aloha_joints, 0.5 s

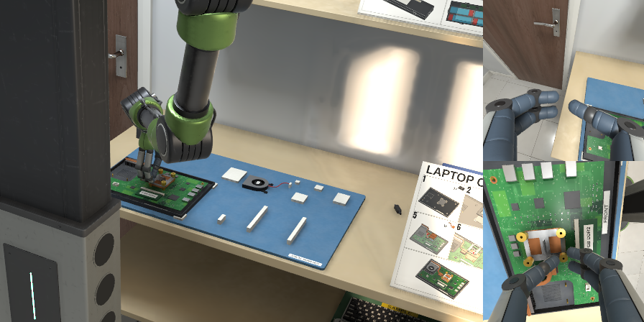R joints -47 12 72 -30 -61 -124, 443 111 901, -7 -1 -100, -100 -1 7, 11, tips 0 -15 145, 12 14 146, -12 14 146. L joints 42 -13 129 57 -96 58, 461 371 1152, 71 15 -68, 18 -98 -2, 12, tips 0 15 129, 12 -14 130, -12 -14 131. Torso joints 819. Base. Camera -997 -737 1854, 82 33 -47, 41 -91 7
[0.732, -0.219, 2.255, 0.988, -1.681, 1.008, 0.10, 0.000, 0.015, 0.129, 0.012, -0.014, 0.130, -0.012, -0.014, 0.131, -0.828, 0.212, 1.253, -0.522, -1.067, -2.165, 0.09, 0.000, -0.015, 0.145, 0.012, 0.014, 0.146, -0.012, 0.014, 0.146, 0.819, 0.000, 0.000, 0.000]

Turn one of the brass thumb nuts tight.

[0.732, -0.219, 2.254, 0.988, -1.681, 1.008, 0.10, 0.000, 0.015, 0.129, 0.012, -0.014, 0.130, -0.012, -0.014, 0.130, -0.764, 0.165, 1.307, -0.153, -0.841, -2.893, 0.09, 0.000, -0.015, 0.145, 0.012, 0.013, 0.146, -0.012, 0.014, 0.146, 0.819, 0.000, 0.000, 0.000]
